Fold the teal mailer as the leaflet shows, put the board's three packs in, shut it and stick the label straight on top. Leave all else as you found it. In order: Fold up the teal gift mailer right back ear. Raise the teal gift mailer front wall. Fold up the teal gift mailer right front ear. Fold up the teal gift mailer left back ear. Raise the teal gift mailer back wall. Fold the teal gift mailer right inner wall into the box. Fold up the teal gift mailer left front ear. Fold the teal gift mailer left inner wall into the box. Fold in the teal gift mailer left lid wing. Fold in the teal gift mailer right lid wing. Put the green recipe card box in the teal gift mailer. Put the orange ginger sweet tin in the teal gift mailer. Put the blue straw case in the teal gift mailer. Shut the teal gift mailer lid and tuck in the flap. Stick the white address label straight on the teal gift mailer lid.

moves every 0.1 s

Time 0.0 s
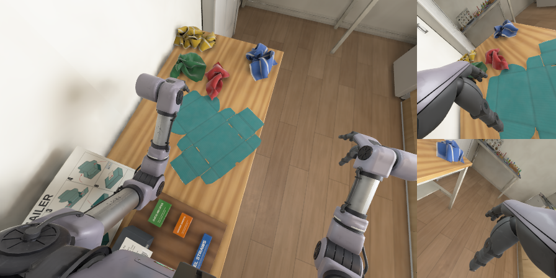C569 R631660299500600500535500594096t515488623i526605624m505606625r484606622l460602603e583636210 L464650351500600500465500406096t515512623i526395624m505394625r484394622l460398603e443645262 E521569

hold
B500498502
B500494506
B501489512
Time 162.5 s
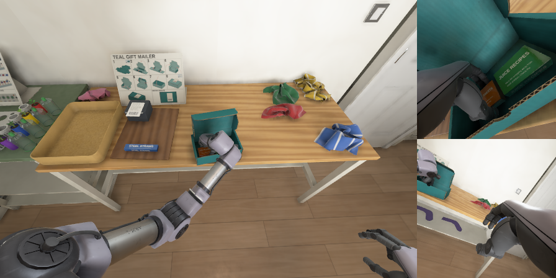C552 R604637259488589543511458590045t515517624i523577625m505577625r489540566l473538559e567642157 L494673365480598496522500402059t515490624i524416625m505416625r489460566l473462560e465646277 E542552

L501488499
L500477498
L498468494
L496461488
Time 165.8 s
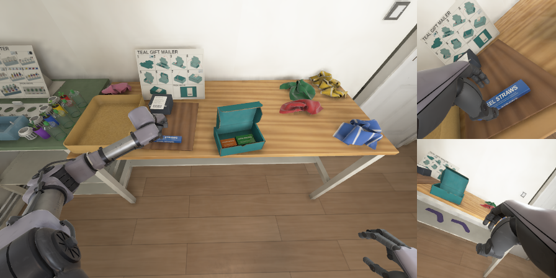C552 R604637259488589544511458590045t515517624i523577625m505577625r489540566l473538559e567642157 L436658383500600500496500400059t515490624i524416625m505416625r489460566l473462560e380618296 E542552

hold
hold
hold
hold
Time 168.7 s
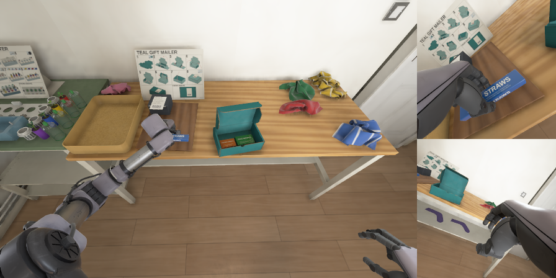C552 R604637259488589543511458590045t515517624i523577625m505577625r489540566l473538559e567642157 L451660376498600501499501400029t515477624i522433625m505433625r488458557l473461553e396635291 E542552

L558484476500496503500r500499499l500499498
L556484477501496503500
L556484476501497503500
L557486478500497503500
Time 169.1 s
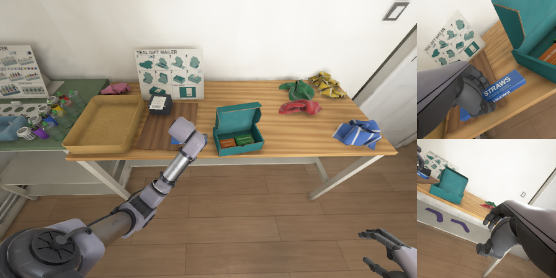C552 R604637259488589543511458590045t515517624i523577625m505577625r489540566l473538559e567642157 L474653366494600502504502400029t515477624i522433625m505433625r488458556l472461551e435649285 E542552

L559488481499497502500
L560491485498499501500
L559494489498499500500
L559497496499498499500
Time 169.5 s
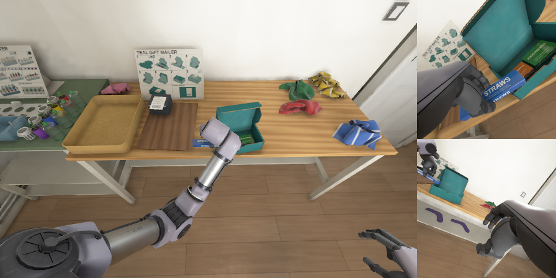C552 R604637259488589543511458590045t515517624i523577625m505577625r489540566l473538559e567642157 L500650360493600499507500400029t515477624i522433625m505433625r488458556l472461551e467645277 E542552

L558500504499497498500
L557503514500494496500
L552505522501491495500
L541506521502492496500
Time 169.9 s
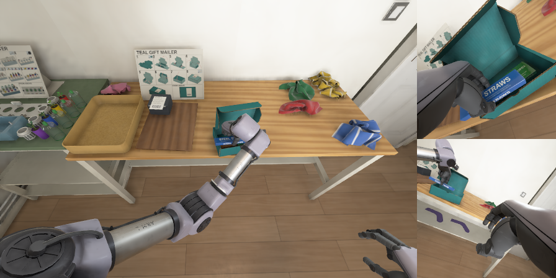C552 R604637259488589543511458590045t515517624i523577625m505577625r489540566l473538559e567642157 L524651366497600499517499401029t515477624i522433625m505433625r488458556l472461551e483633280 E542552

L529504515501494496500
L515503508
L503501504
hold
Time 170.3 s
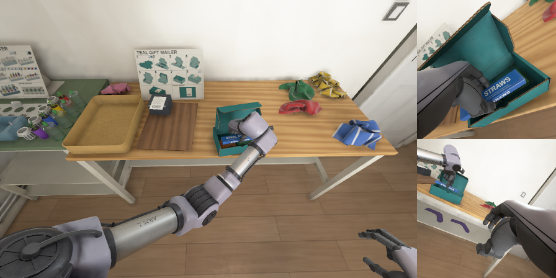C552 R604637259488589543511458590045t515517624i523577625m505577625r489540566l473538559e567642157 L530652370500600499521499402029t515477624i522433625m505433625r488458556l472461551e487627284 E542552

Lt503485497m500507498r500499500l500499500
L500501501501500500500
L501504508
L503507514
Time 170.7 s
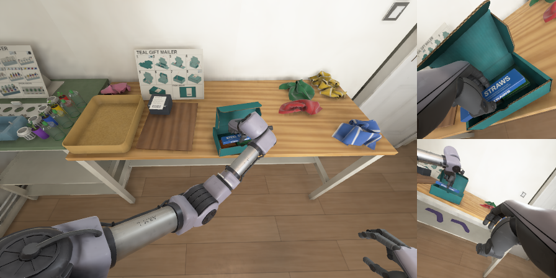C552 R604637258488589543511458590045t515517624i523577625m505577625r489540566l473538559e567642157 L530654372500600500521500402029t516477624i522433625m505433625r488457556l472460551e487627285 E542552

L503513519500501500500
L504520520
L502526515
L500525510t500484496
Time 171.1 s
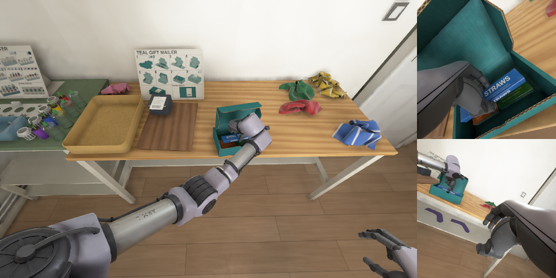C552 R604637259488589543511458590045t515517624i523577625m505577625r489540566l473538559e567642157 L532663379500600500520500402029t516477624i522433625m505433625r488457556l472460551e487623290 E542552

L500522505
L500516503
L500510501
L500505501
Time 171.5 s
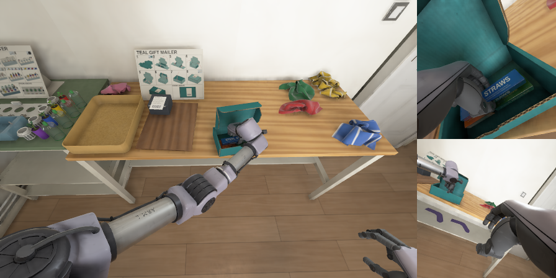C552 R604637259488589543511458590045t515517624i523577625m505577625r489540566l473538559e567642157 L532669380500600500520500402029t515477624i522433625m505433625r488457556l472460551e486622291 E542552

L500502500
L500501500
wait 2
Lt501492499i500504499m500504499
Lt500501500i500501500m500501500
Li500499500m500499500
hold
Lt500500499i500499500m500499500
Lt500501500i500499500m500499500
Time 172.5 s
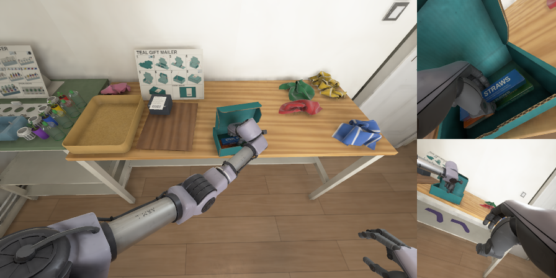C552 R604637259488589543511458590045t515517624i523577625m505577625r489540566l473538559e567642157 L532669380500600500520500402033t515479624i522431626m505431625r488457556l472460551e486622291 E542552

Lt500505500i501494500m500494500
Lt500507500i501491500m500491500r500502504l500501504
Lt500504500i501493500m500493500r500501505l501503505
Lt500501500r500501505l501502506
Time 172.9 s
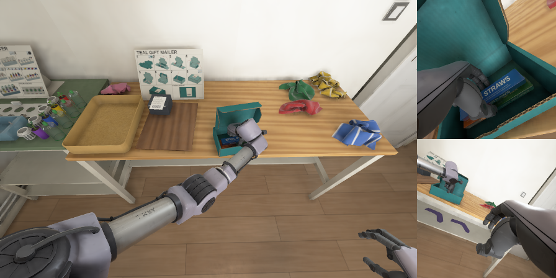C552 R604637259488589543511458590045t515517624i523577625m505577625r489540566l473538559e567642157 L532669380500600500520500402046t515485624i523423626m505424626r488458559l473461554e486622291 E542552

Lt500499500r500501505l500501504
Lr500501504l500500503
L500499500r500502504l500500502
hold
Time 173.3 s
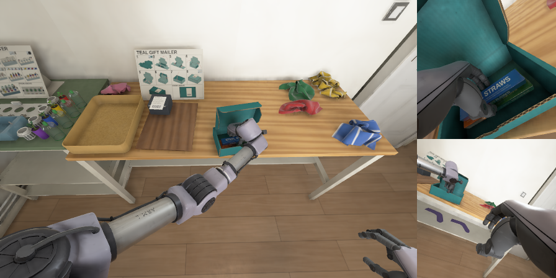C552 R604637259488589543511458590045t515517624i523577625m505577625r489540566l473538559e567642157 L532669380500600500520500402046t515484624i523423626m505423626r489460565l473462559e486622291 E542552

L500498500
L500495500
L500486498
L500474496
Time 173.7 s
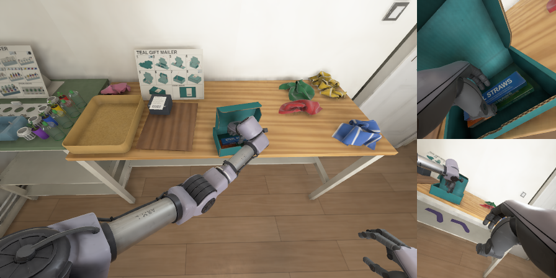C552 R604637259488589543511458590045t515517624i523577625m505577625r489540566l473538559e567642157 L532665380500600500520500402046t515484624i523423626m505423626r489460566l473462559e486623291 E542552

L498464488499501498500
L496455478499502496500
L493453469498502495500
L492451464497503493500
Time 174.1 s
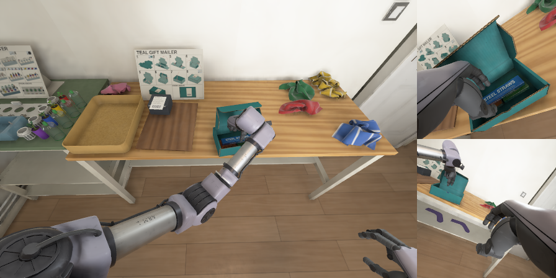C552 R604637259488589543511458590045t515517624i523577625m505577625r489540566l473538559e567642157 L530645369507600499517498402046t515484624i523423626m505423626r489460566l473462559e486627285 E542552

L492449466497505491500
L491450473497506490500
L489452493497509486500
L488453518498514480500
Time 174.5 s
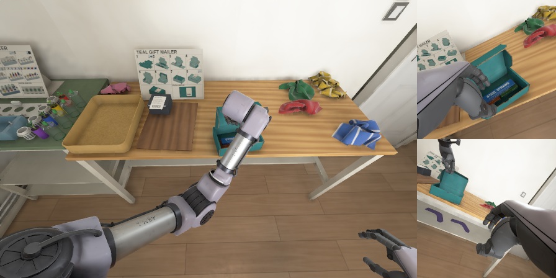C552 R604637258488589543511458590045t515517624i523577625m505577625r489540566l473538559e567642157 L526624362526596494504493400046t515484624i523423626m505423626r489460566l473462559e486628285 E542552

L485456537498517477500
L483462544497518476500
L481479548494516475500
L478503553490513475500
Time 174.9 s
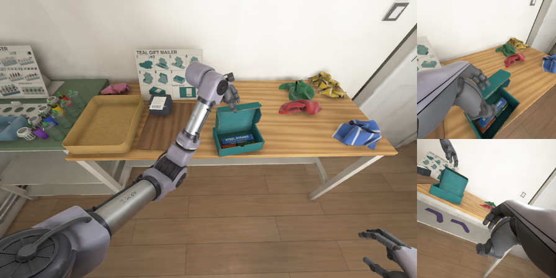C552 R604637259488589544511458590045t515517624i523577625m505577625r489540566l473538559e567642157 L520611381554581478476490403046t515484624i523423626m505423626r489460566l473462559e462623308 E542552

L477515550489510478500
L480515541491506482500
L488510526495503488500
L495505513
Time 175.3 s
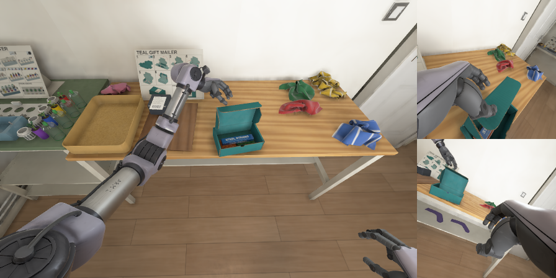C552 R604637259488589544511458590045t515517624i523577625m505577625r489540566l473538559e567642157 L514616395567564463464486408046t515484624i523423626m505423626r489460566l473462559e446615319 E542552

hold
hold
L499501500
L500504499
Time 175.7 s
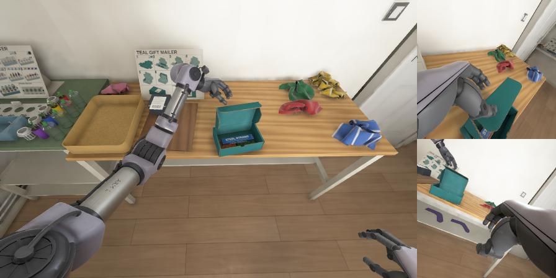C552 R604637259488589543511458590045t515517624i523577625m505577625r489540566l473538559e567642157 L514616395568564464464486408046t515484624i523423626m505423626r489460566l473462559e445615319 E542552

L501509496502499500500
L501513493504499501500
L501516490504499502500
L503516490504500502500
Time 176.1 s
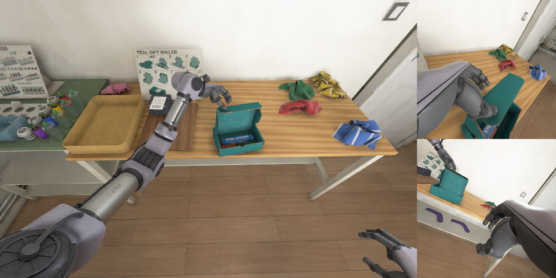C552 R604637259488589543511458590045t515517624i523577625m505577625r489540566l473538559e567642157 L514622392567567468466490407046t515484624i523423626m505423626r489460566l473462559e444621316 E542552

L503517491504501503500
L503517492504501505500t500499500
L502515493504501508500
L503513494505500513500
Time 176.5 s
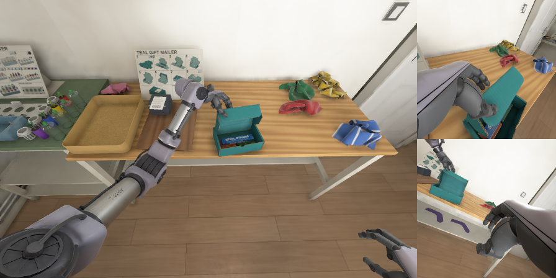C552 R604637259488589543511458590045t515517624i523577625m505577625r489540566l473538559e567642157 L515629389560575472465492406045t517483624i523423626m505423626r489460566l473462559e445625312 E542552

L503511495508499520500
L503510492510499520500t498499501
L503511487511499513500
L502513483511499505500t497499500
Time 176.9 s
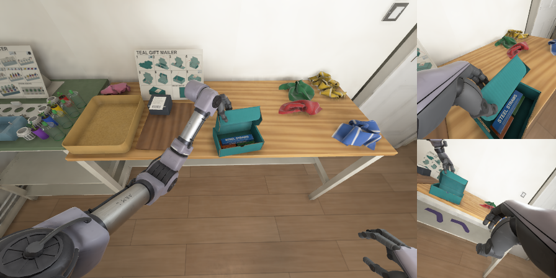C552 R604637259488589543511458590045t515517624i523577625m505577625r489540566l473538559e567642157 L516633385541590485469499405045t516483625i523422626m505423626r489460566l473462559e455629307 E542552

L503515479511499500500i500501500
L503516479511499497500
L502518479512499496500t497500500i500502500
L502520481512499496500
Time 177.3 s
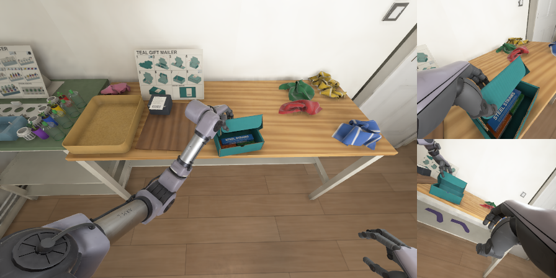C552 R604637259488589543511458590045t515517624i523577625m505577625r489540566l473538559e567642157 L517639377545589502471517406046t515483625i523422626m505423626r489460566l473462559e452641295 E542552

L502522482512500496500i500503500
L501520485511500496500
L500516489508500497500
L500510493505501499500t497499499i500503499
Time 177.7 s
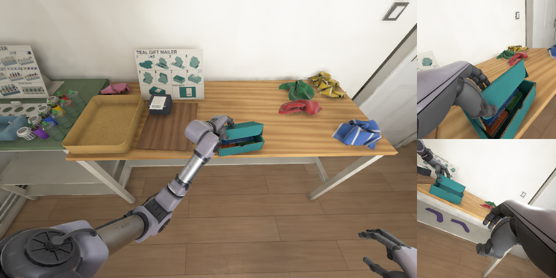C552 R604637259488589543511458590045t515517624i523577625m505577625r489540566l473538559e567642157 L518646372549586515473532409047t515484625i523422626m505422626r489460566l473462559e449649282 E542552

hold
L499503500t498498499i500504499
Lt499497500i500502500
Lt501491499i500503500m500504499r500499499l500500499
L500502500500500500500r500499498l500500498
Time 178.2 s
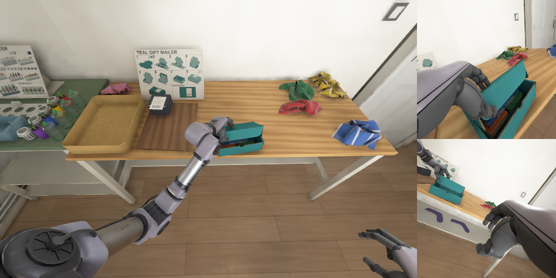C552 R604637259488589543511458590045t515517624i523577625m505577625r489540566l473538559e567642157 L518647372549586516472533410048t514485624i523422625m505422625r489460565l473462559e448650280 E542552

L500504498501500499500r500500497
L499507496503500499500r500500497l500500498
L499511493506500499500t500494500i500504500
L499514490508501498500m500505499r500499498l500499498
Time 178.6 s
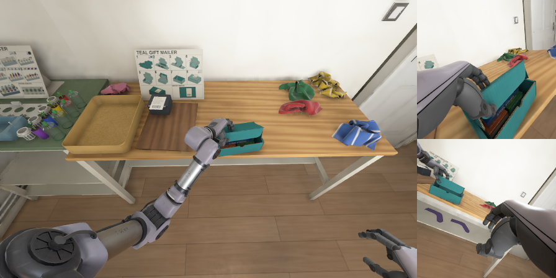C552 R604637259488589543511458590045t515517624i523577625m505577625r489540566l473538559e567642157 L518648370550584521473538412045t515482624i523422625m505421625r489460562l473462556e447652276 E542552

L498515489504500495500
L498514489499499492500m500505499
L498512490495498490500t500494499i500502500r500500498l500500498
L498512491493498489500t500496499m500506499
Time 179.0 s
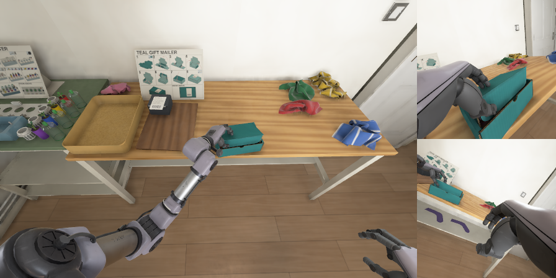C552 R604637259488589543511458590045t515517624i523577625m505577625r489540566l473538559e567642157 L518653366558578523478543412045t515482625i523425625m505419626r488459561l473461555e443655269 E542552

L498513494493499490500t500498499i500499500m500506499
L498514496494500492500t500499500i500498500l500500501
L498514498495500494500t500501500m500505499r500500502
L499516498496500496500t499500500m500506499l500500502
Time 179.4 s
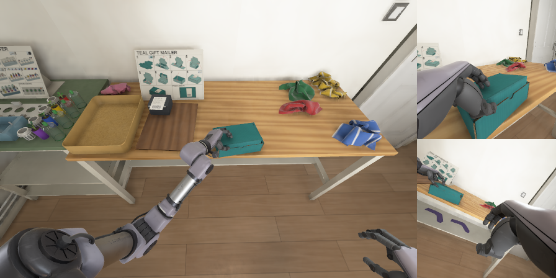C552 R604637259488589544511458590045t515517624i523577625m505577625r489540566l473538559e567642157 L517656364568571519484539409044t517480624i523424625m505418626r488459560l473461554e439656267 E542552

L500517497497500498500t499498500i500501500m500507499r500500501
L500512498t498495500i500503500m500508500r500499499l500500499
Lt497495500m500509499r500499497l500499498
hold
